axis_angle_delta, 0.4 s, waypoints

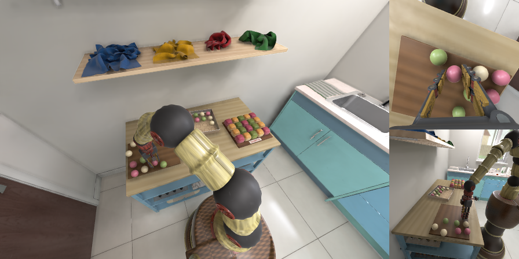R 509 319 911, -1 0 -100, -40 91 0, 43. Base. Camera 52 174 1742, 61 -19 -77, -29 -96 1

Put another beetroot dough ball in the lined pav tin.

position: 1.9 -5.3 3.7; rotation: 0.01 -0.03 -1.00 8.0; gripper: 4.2
